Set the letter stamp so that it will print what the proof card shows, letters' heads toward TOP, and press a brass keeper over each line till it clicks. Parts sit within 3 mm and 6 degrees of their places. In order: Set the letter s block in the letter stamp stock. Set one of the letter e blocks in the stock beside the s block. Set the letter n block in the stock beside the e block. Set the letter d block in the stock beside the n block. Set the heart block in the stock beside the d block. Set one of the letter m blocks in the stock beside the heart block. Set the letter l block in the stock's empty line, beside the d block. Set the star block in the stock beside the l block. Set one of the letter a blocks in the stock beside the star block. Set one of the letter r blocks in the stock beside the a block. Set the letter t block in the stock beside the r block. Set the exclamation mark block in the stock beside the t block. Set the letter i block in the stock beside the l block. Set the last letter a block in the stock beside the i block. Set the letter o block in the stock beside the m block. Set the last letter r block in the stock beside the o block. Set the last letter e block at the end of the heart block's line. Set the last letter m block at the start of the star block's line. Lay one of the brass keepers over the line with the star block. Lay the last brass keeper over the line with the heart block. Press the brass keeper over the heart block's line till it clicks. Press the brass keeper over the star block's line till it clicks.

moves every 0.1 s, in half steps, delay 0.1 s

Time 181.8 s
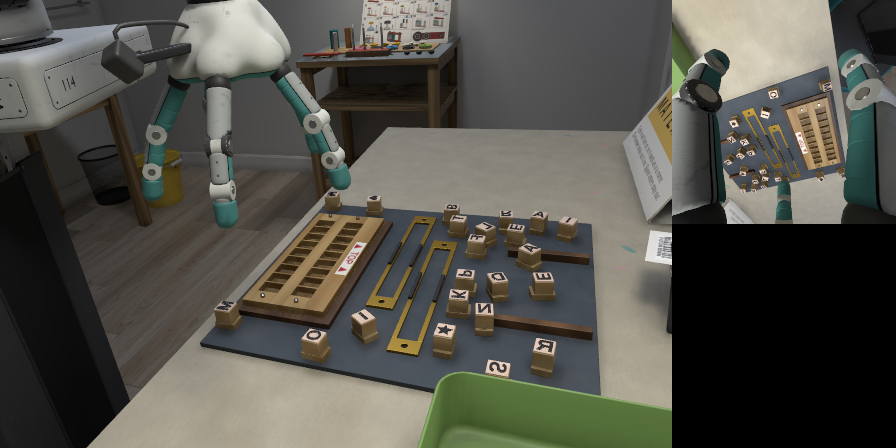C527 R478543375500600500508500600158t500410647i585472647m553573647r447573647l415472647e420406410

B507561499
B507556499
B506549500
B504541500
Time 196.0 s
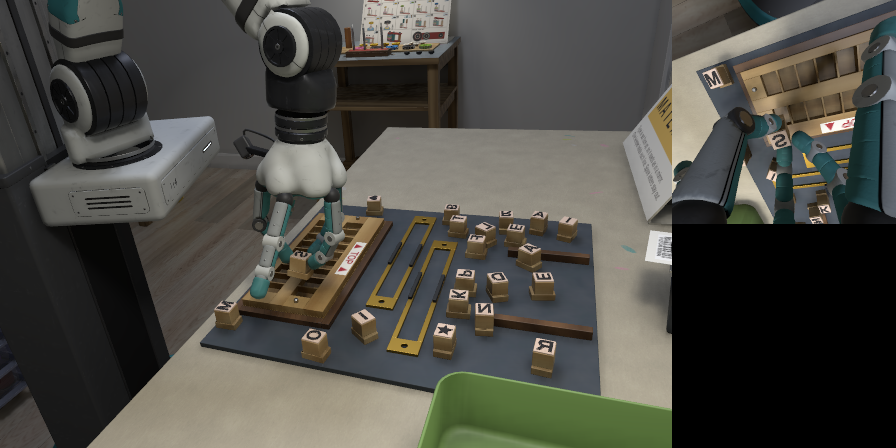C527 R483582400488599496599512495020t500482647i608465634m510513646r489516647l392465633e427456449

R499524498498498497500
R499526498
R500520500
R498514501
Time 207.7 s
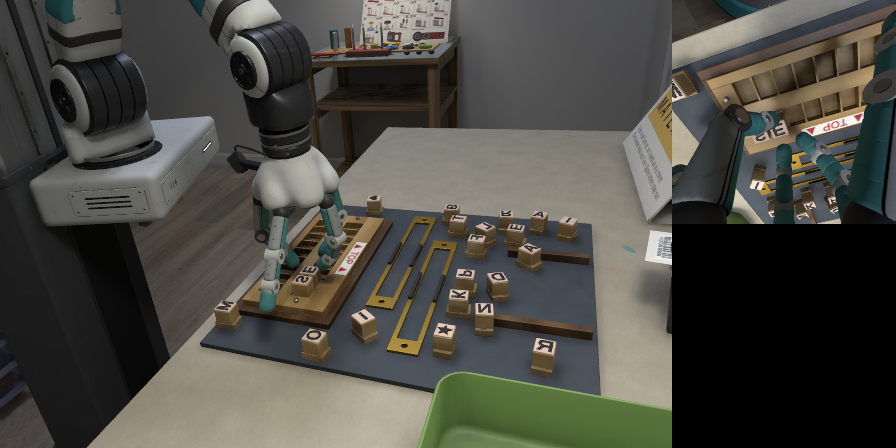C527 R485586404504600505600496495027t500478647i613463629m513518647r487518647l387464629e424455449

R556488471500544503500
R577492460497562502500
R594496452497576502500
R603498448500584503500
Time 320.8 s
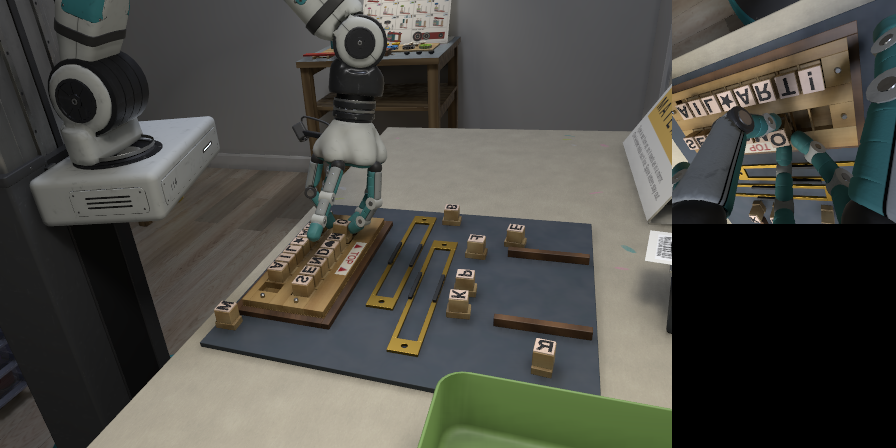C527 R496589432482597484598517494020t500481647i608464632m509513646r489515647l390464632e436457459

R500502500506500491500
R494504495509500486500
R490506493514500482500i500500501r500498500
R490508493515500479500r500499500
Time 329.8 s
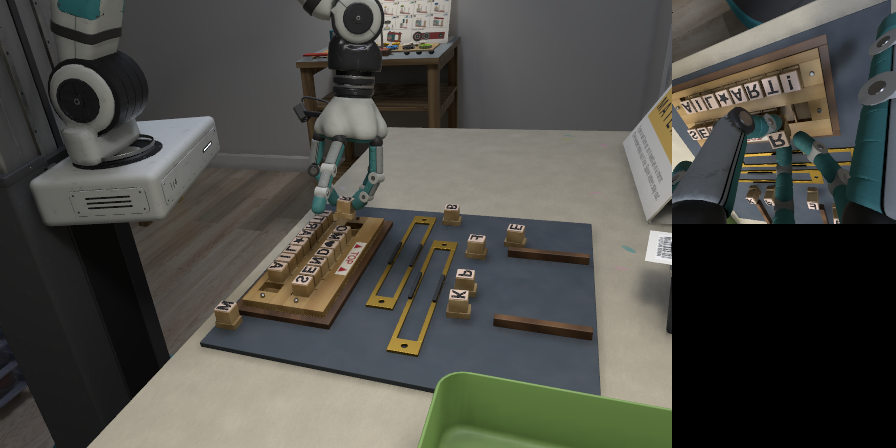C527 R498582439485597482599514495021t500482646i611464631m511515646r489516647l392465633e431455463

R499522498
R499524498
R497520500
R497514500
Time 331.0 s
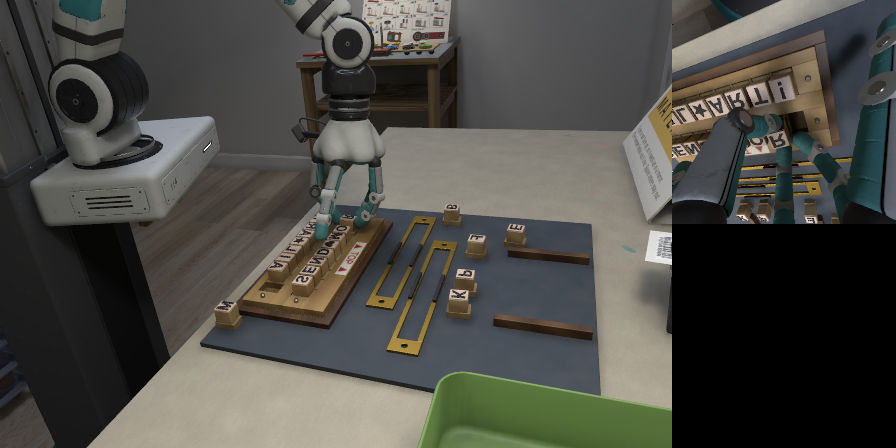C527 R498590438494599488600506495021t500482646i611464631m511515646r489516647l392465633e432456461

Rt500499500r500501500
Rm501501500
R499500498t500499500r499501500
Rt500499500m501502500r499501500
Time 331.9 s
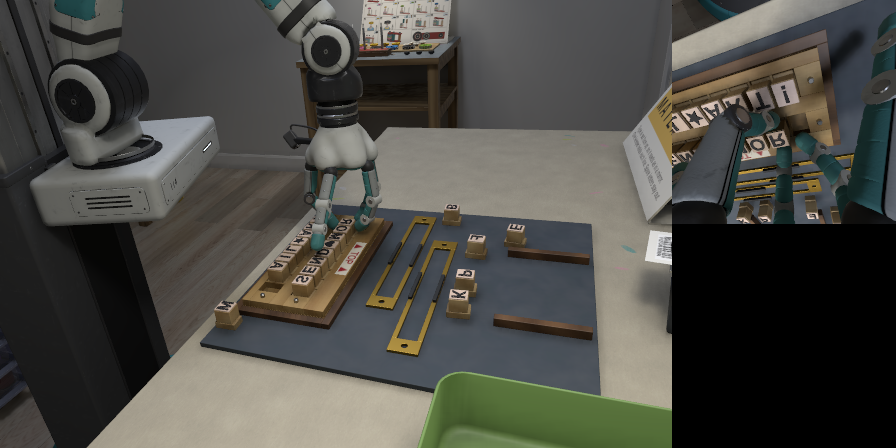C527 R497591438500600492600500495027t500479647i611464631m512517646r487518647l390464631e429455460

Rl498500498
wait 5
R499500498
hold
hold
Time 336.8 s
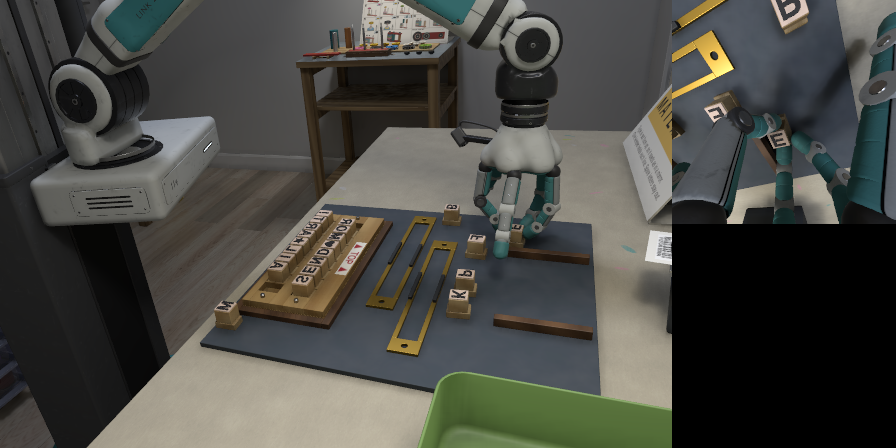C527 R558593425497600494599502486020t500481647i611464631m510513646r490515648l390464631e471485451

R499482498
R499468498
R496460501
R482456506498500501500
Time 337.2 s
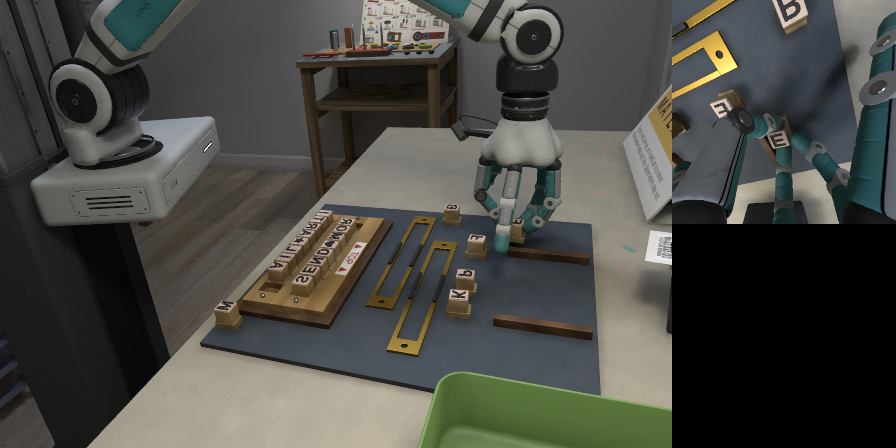C527 R558590425497600494599503486020t500482647i611464631m510513646r489515647l391465633e470484451

R461460511498498504500
R435468520498498504500
R410480527496496505500
R391488534494496509500
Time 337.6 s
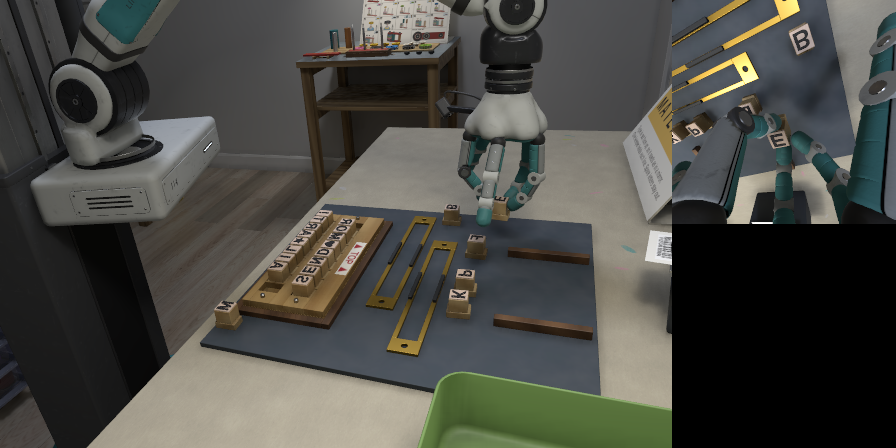C527 R550582428495600493599504486020t500482647i611464631m510513646r489515647l391465633e463475453

R379492538496496511500
R374498539496494511500
R376500537494494509500
R386502535494496509500
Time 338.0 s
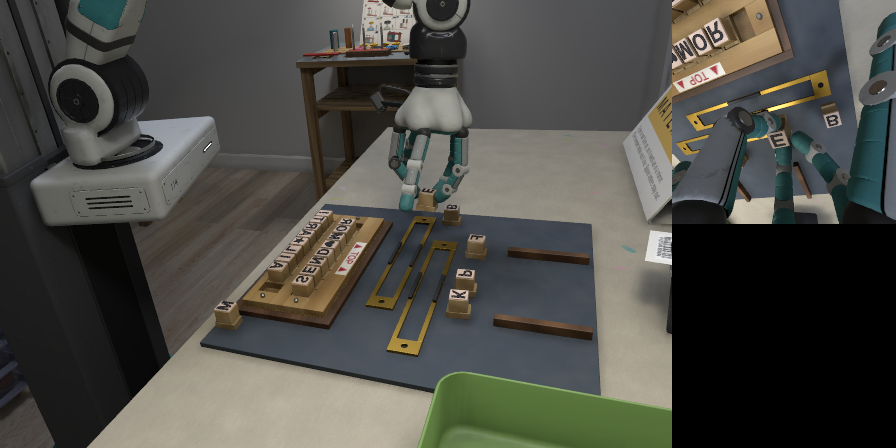C527 R525580436489599488599510490020t500482647i611464631m510513646r489515647l391465633e447463459

R400504530496498511500
R425508523498498507500
R449510515498498504500
R473506507
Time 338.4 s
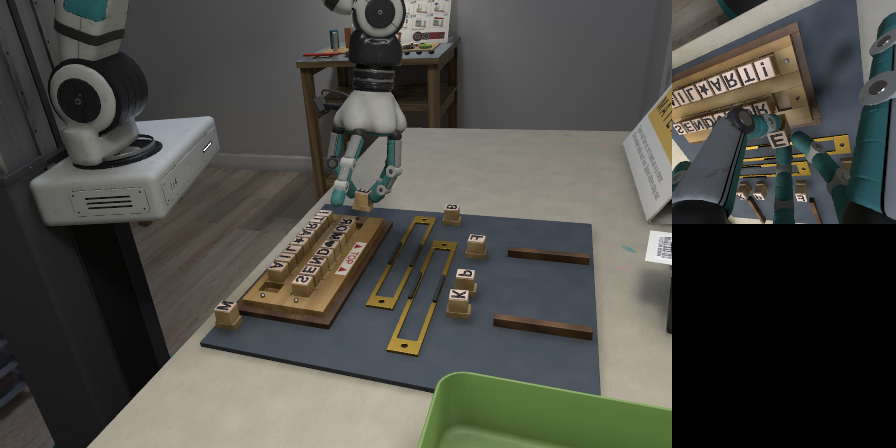C527 R503582443485598484599514492020t500482647i611464631m510513646r489515647l391465633e434456463

hold
R499498498501500502500
hold
hold
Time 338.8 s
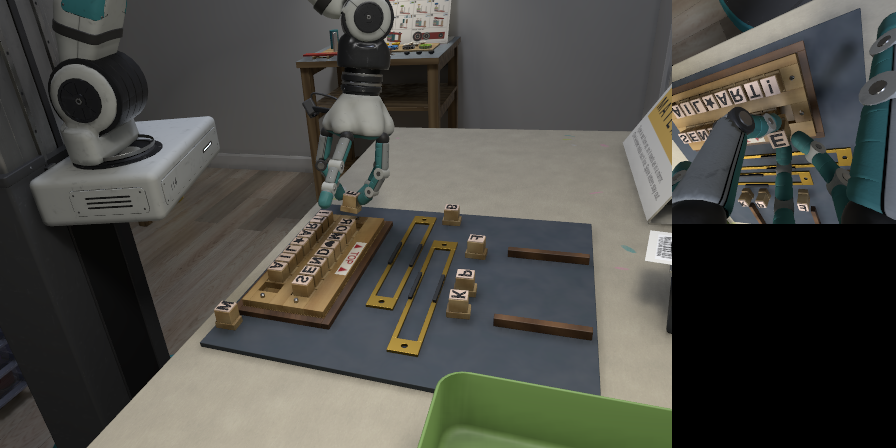C527 R500582444483597484599516493020t500482647i611464631m510513646r489515647l391465633e433456463

R499512498499496498500
R499524498500494497500
R497526500500496497500
R496520498
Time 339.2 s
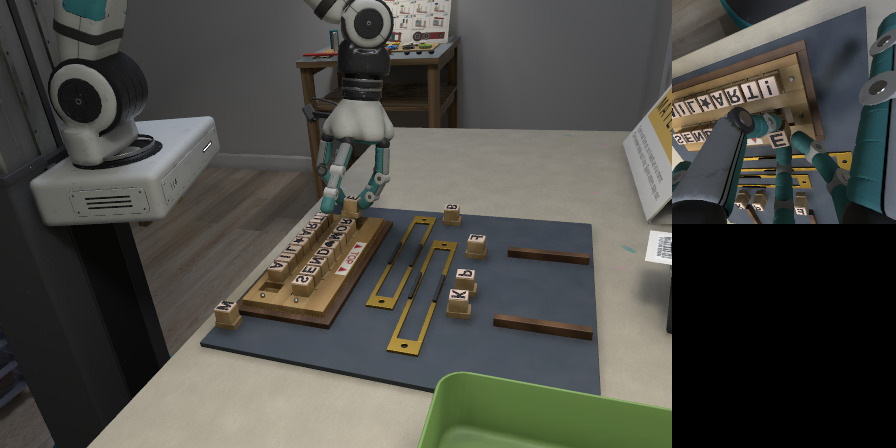C527 R500585444484597483599515495020t500482647i611464631m510513646r489515647l391465633e435457463

R496514498
R499508498
R503504500
R504502502502500499500
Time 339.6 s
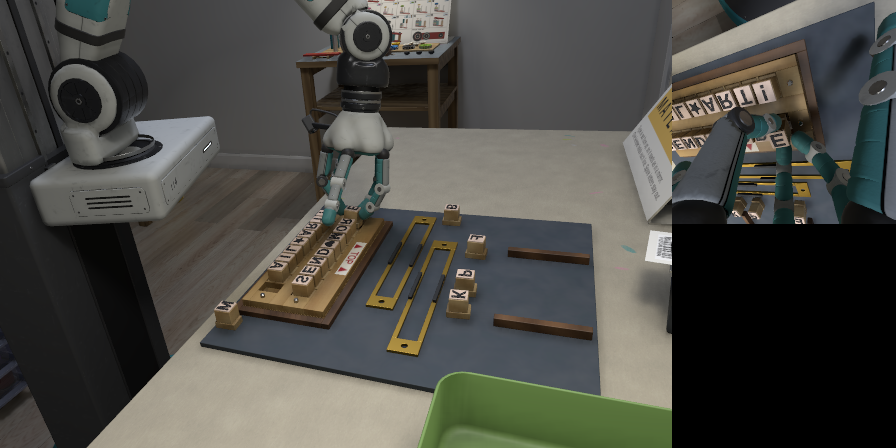C527 R500589443485597483599515496020t500482647i611464631m510513646r489515647l391465633e437457463

R500502500505500494500
R495504496509500486500
R490506493513498480500r502497499
R490508493515498479500r501498499
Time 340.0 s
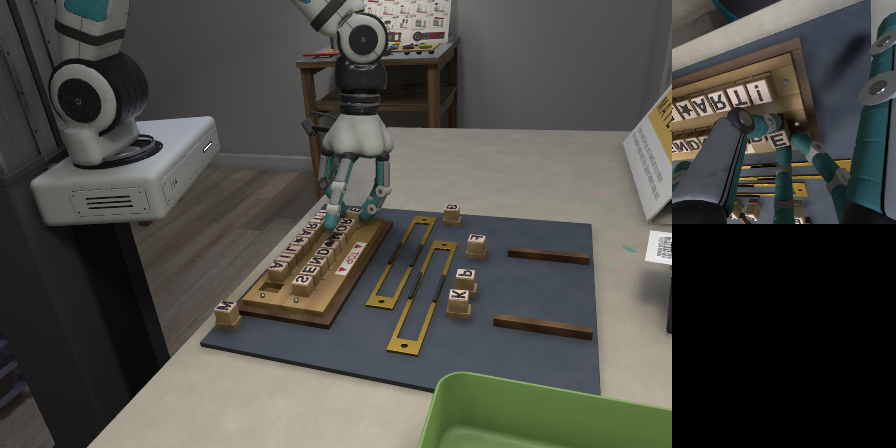C527 R501590444490599487599510496020t500482647i611464631m510513646r489515647l391465633e435457462

R492504493509500486500t500501500r500499500
Rt500499500r499500500
Rm501501500r499501500
Rt500499500
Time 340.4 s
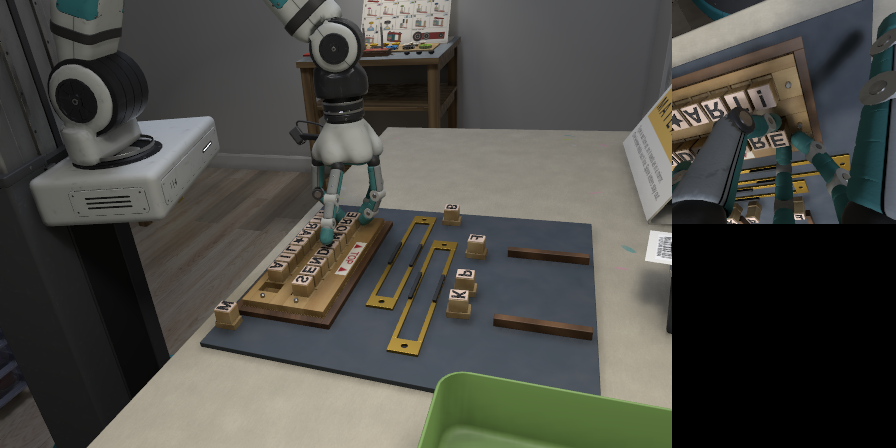C527 R500591443500600493600500497020t500481647i611464631m510513646r489515648l391465633e430455461

Rt500499500m501502500r499501500
Rt500497500m502503500r498503500
hold
Ri501500499m502502500l498499498
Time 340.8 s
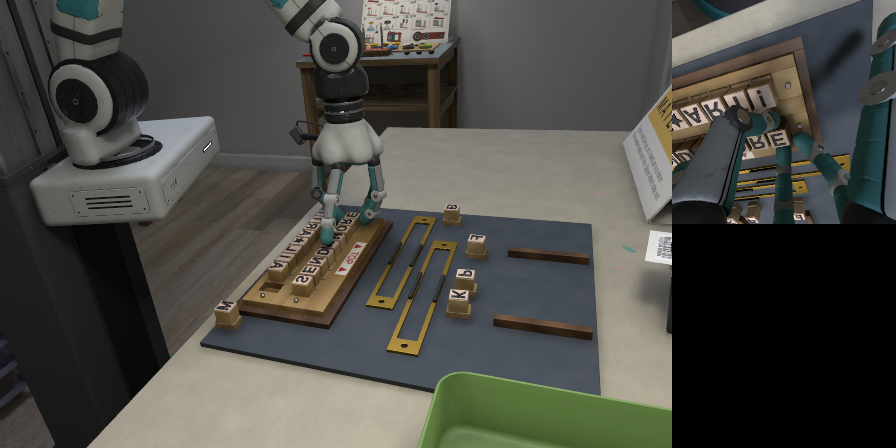C527 R500591443500600493600500497025t500479647i611464631m511516646r487517648l391465633e431455461

Rm501502500r500500499l497499498
Ri502499498l497499497
Rt500501500
Rl499500499
hold
Rl499500499
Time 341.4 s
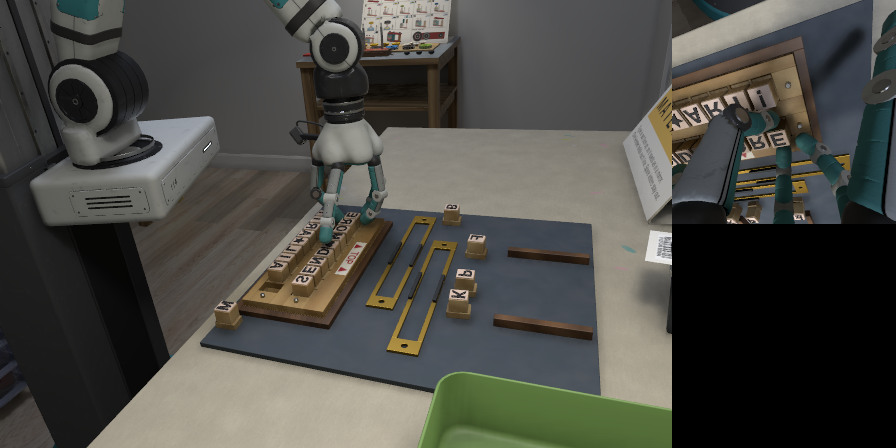C527 R500591443500600493600500497028t500478647i613463629m512518646r487518647l388463629e431455461

hold
R497492500
R497484500
R499476498
R498470497
R489472486
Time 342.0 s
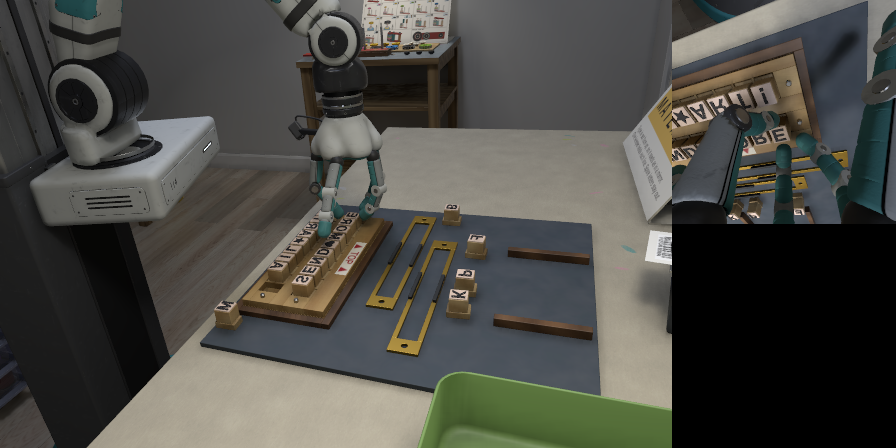C527 R499588443500600493600500497028t500478647i613463629m512518646r487518647l388463629e428454462

R477480472
R460486450
R447492432
R436494418500500503500
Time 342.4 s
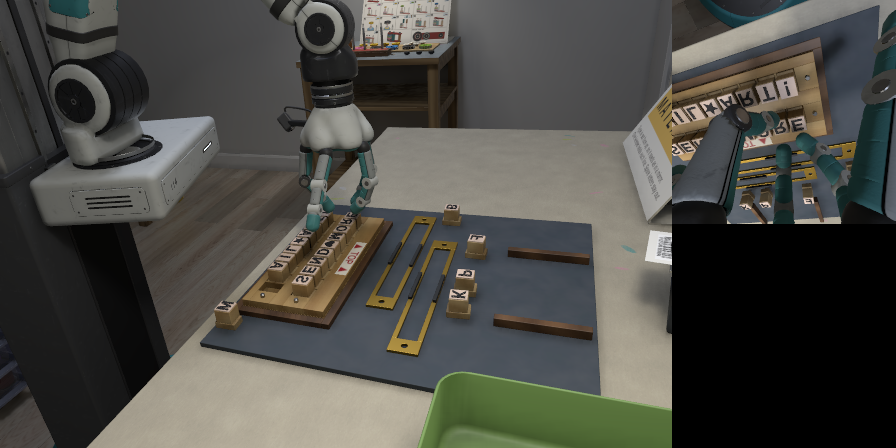C527 R495584437500600493600500497028t500478647i613463629m512518646r487518647l387463629e422453462

R428498409
R424498404
R424500404498498501500
R426500403
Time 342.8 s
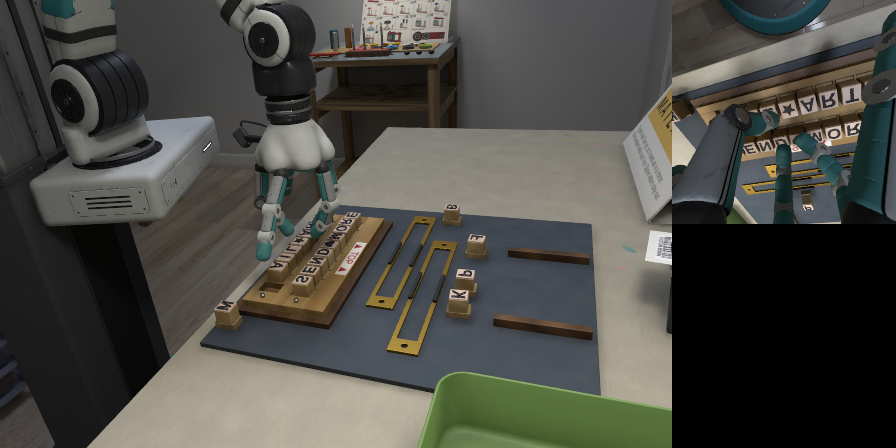C527 R480583418499600494600501497028t500478647i613463629m512518646r487518647l387463629e416452460

R427502405
R433504413498500504500
R441508424
R455510443
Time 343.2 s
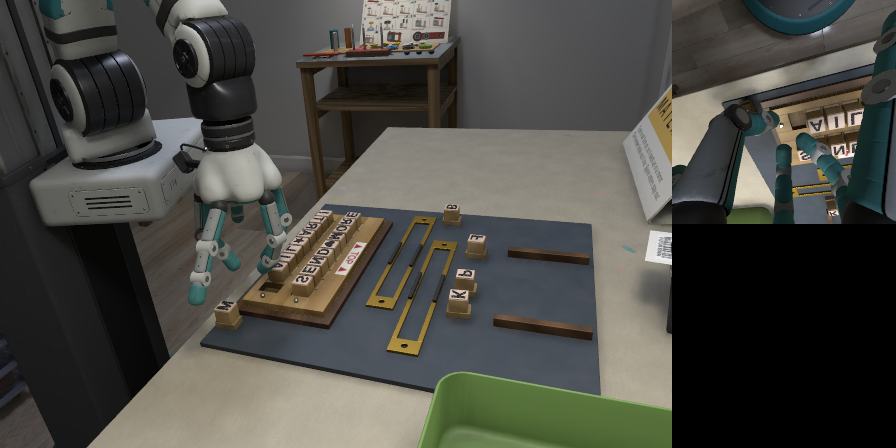C527 R464584399499600494600501498028t500478647i613463629m512518646r487518647l387463629e414452456

R470512463
R483508480
hold
hold
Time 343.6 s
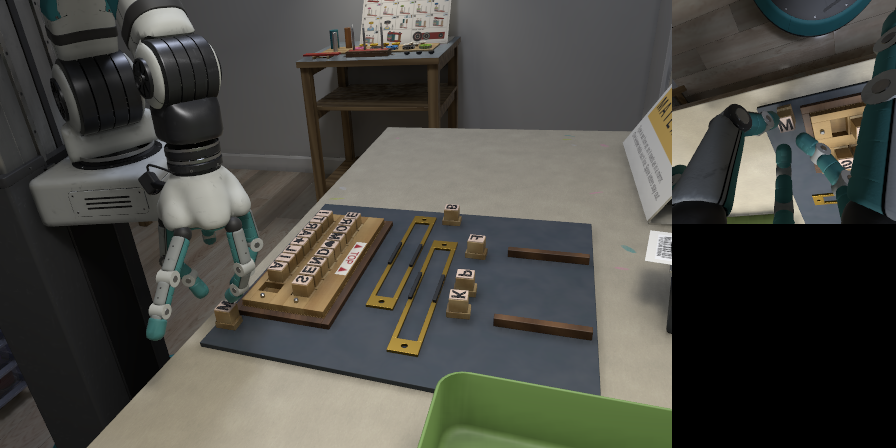C527 R457586390498600494600502498028t500478647i613463629m512518646r487518647l387463629e415453452

hold
hold
hold
R501500502
hold
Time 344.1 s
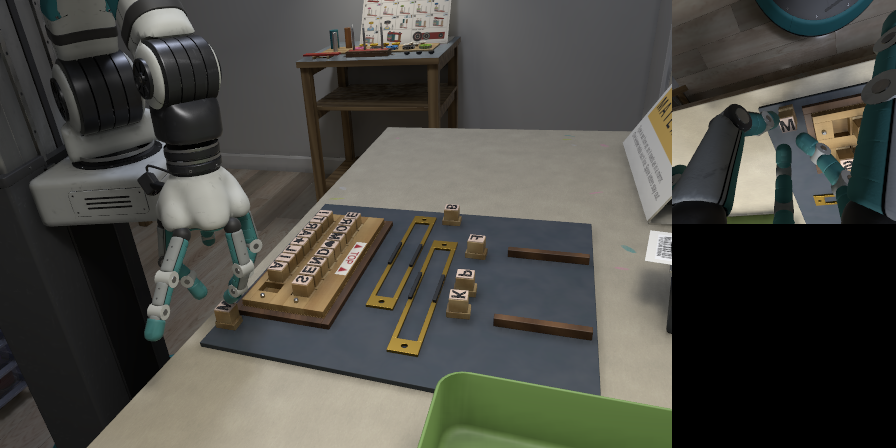C527 R457586390498600493600502498028t500478647i613463629m512518646r487518647l387463629e415453452

hold
hold
R503508500
R507518502500498500500
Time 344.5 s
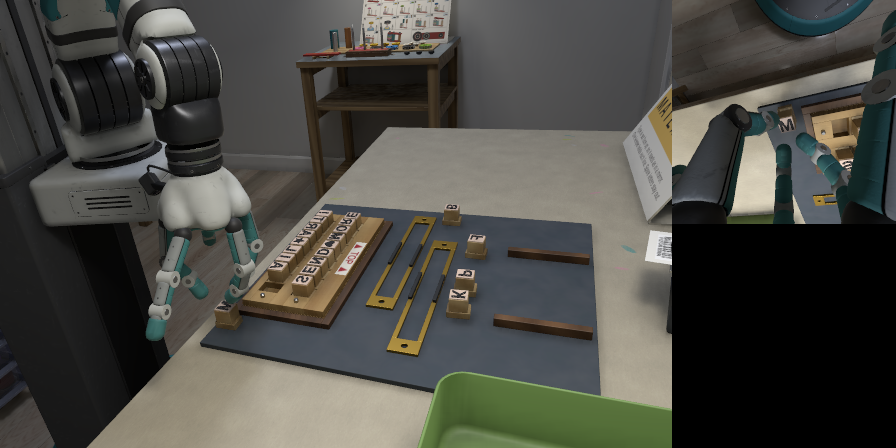C527 R458586390498600493600502498028t500478647i613463629m512518646r487518647l387463629e415453452

R504524502
R501524502
R498520501
R500514500t500502500m500499501r501499500
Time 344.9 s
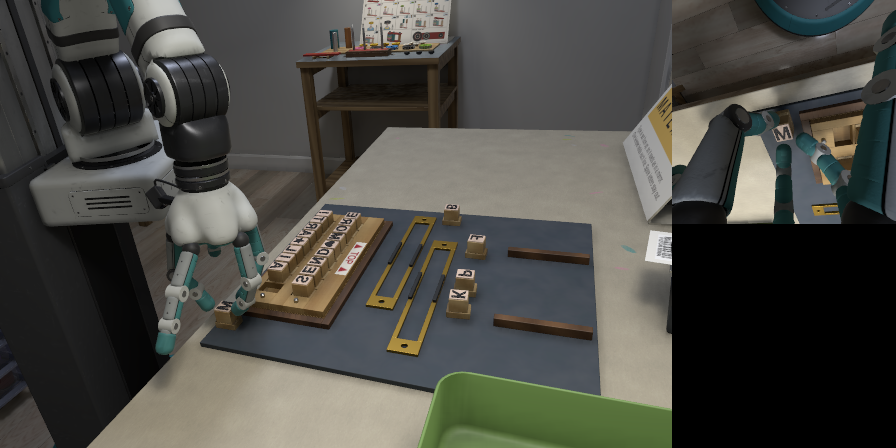C527 R458592390498600493600502499028t500478647i613463629m512518646r487518647l387463629e418454449

R501508504t500505500m498497501r503496500
R502504509m498496500
Rt500502499m499498499r501499499l500500501
Rt500501499i499501501r501499499l501500501
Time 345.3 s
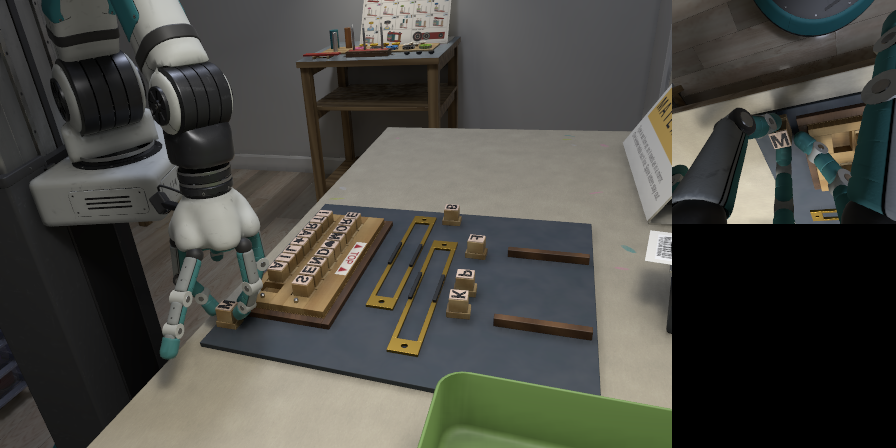C527 R459593391498600493600502499022t500482647i613463629m511515647r488516647l387463629e419454448

Ri498501502l503501503
Rt500502500
Ri498501502m499499500l503501502
Rt500502499l502501502
R500498500i499500501r501498499
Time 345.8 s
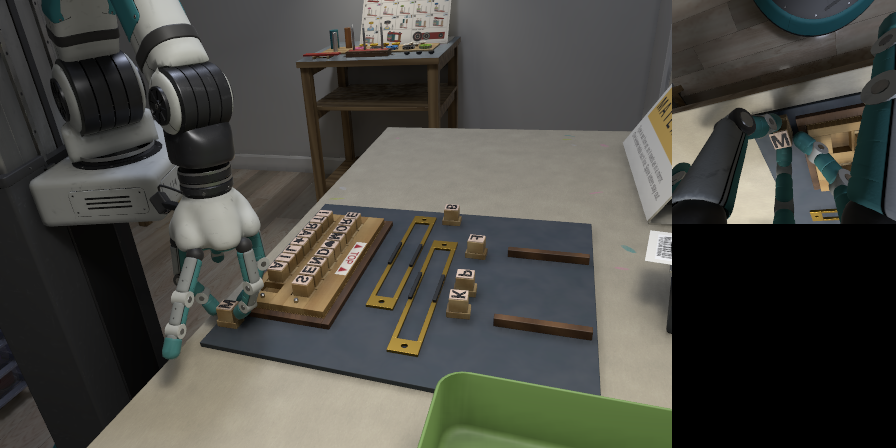C527 R459593391498600493600502499021t500482647i611464631m511515646r488516647l390464632e419454448

R498490501
R498482501
R498470501
R500460500500502500500
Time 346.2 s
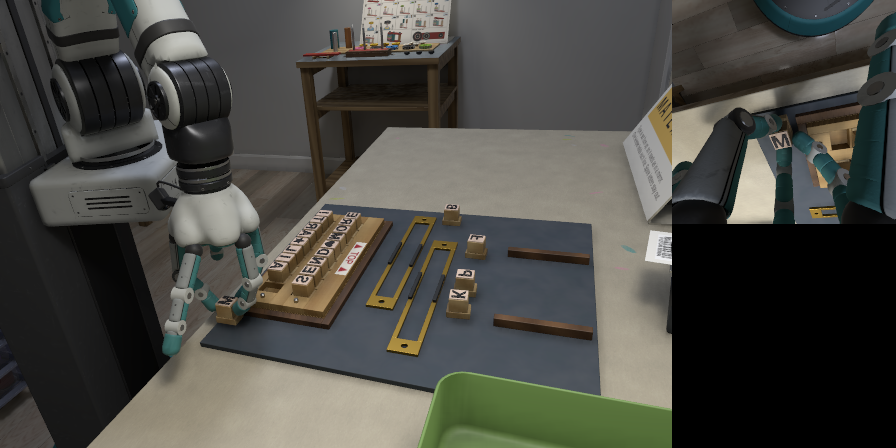C527 R459592391498600493600502499020t500483646i610464632m510514646r489516647l391465633e418454449

R501458502500514500500
R504460502500530500500
R506470505497552500500
R510482507497572500500
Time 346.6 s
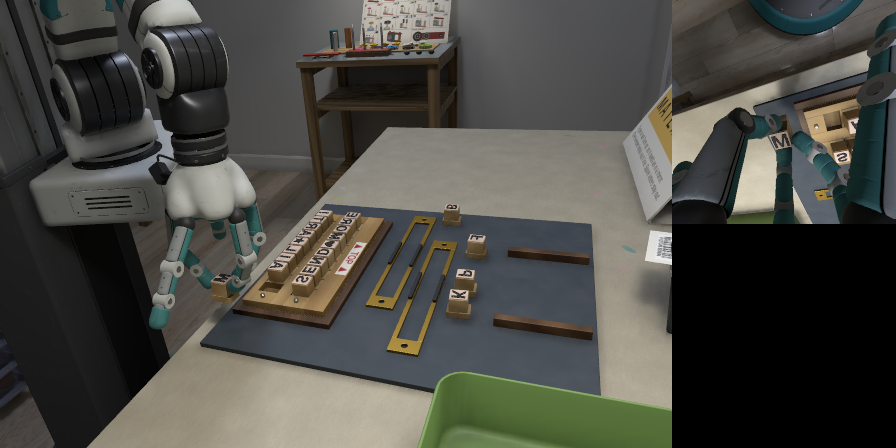C527 R459583392497600493599502488020t500483646i610464632m510514646r489516647l391465633e414452454

R512490509497582500500
R512494509496586501500
R512498509496590501500
R512500509496592501500
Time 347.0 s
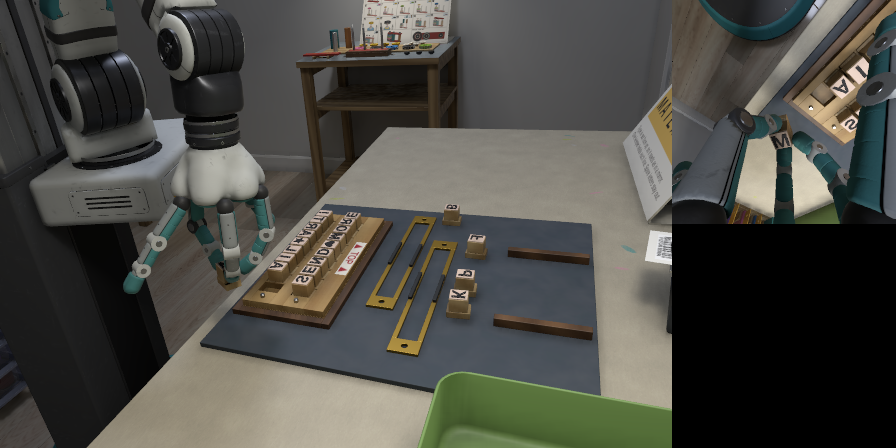C527 R461580393493599493576501435020t500483646i610464632m510514646r489516647l391465633e414452455

R512500509497594502500
R513498508498598504500
R513500508498602504500
R512500509498602504500
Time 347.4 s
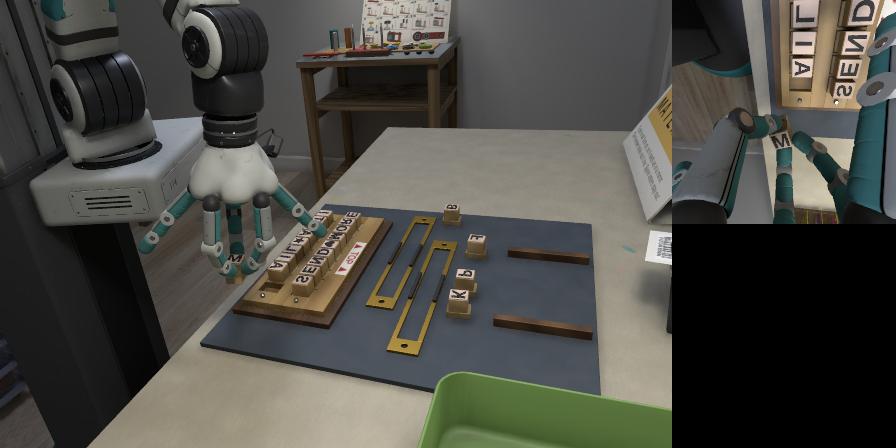C527 R464580395487599498515500401020t500483646i610464632m510514646r489516647l391465633e417453453

R512500509499602506500
R512498509501602504500
R512500509501602504500
R512500509502602503500
